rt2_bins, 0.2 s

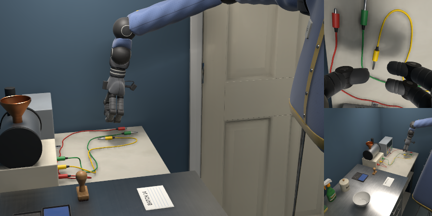R 731 -670 85, 19 7 -98, -36 93 0, 25, tips 0 -25 159, 15 23 160, -15 23 160. Base. Camera 486 1128 710, 2 -95 -31, -100 -2 -1

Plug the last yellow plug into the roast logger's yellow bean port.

0 127 125 127 129 129 128 213 128 128 128 128 128 128 128 128 128 128 128 128
